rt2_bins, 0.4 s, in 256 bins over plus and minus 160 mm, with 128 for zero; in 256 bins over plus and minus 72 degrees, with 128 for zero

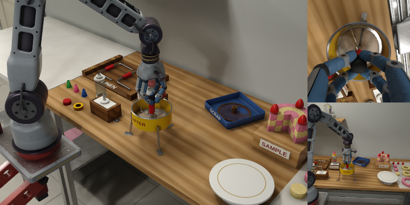R 631 -256 175, 0 1 -100, -96 27 0, 4, tips 19 -11 146, 18 9 145, -18 10 146, -18 -9 145. Camera -123 -1047 853, 59 61 -54, 71 -71 -2

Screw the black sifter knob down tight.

0 128 128 128 128 128 208 213 128 126 129 128 130 129 128 132 128 128 125 128
